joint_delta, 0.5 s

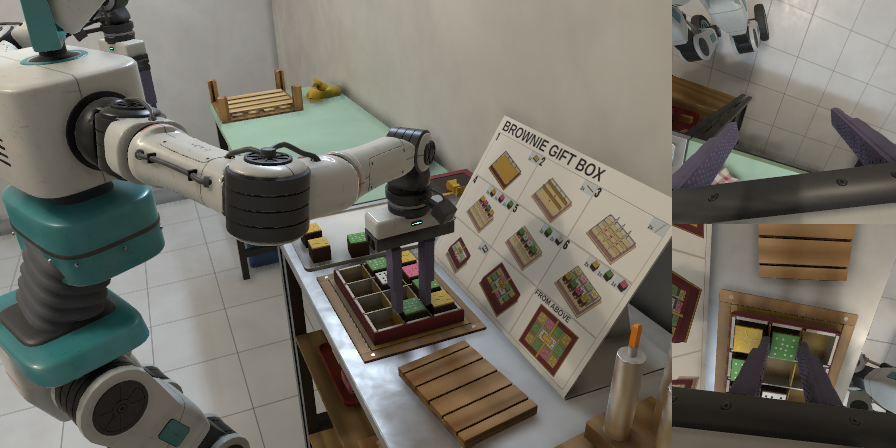R joints 79 97 -89 110 -92 80 129, 325 -506 53, 0 0 -100, -90 44 0, 38. L joints 104 70 -76 125 -70 108 -120, 330 290 237, 0 0 -100, 0 100 0, 128. Torso joints 335. Base. Camera -307 -999 620, 62 64 -47, 69 -72 -8

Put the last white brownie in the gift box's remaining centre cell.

R515457547508511559400500 B500500500
